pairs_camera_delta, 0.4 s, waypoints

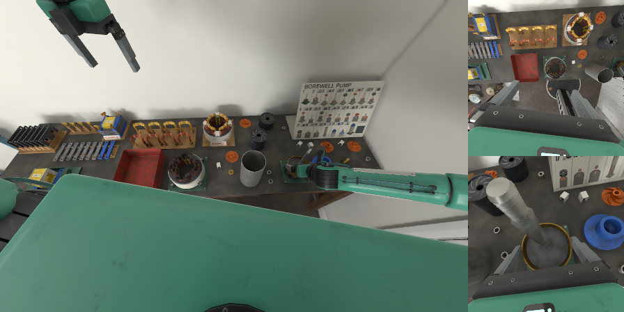R 312 45 745, -5 -13 99, 100 -7 4, 102. L -307 -234 394, 0 50 86, 98 15 -9, 110. Base. Camera 748, 0 -50 -86

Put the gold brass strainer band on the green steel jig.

R: position x=+0 y=+14 z=+22 grip=-6 | L: position x=+0 y=+0 z=+0 | base forward=+0 left=+0 turn_left=+0.0
